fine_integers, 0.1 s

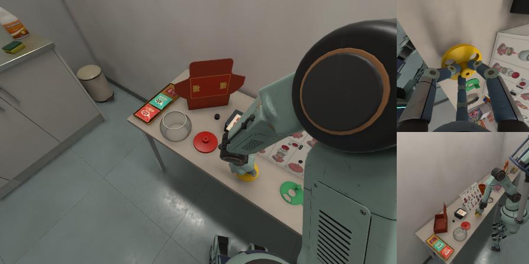R 342 95 81, 21 -33 -92, 46 -80 39, 21, tips 0 -14 147, 19 8 151, -19 8 151. Base. Camera 42 226 736, 55 12 -83, 22 -98 0
34236,9479,8144,26599,7096,1628,2077,0,-1381,14683,1868,778,15130,-1940,834,15150,0,0,0

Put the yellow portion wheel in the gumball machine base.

34882,7467,12618,26183,8537,1913,602,0,-1409,14670,756,619,14795,-812,617,14805,33,13,-4
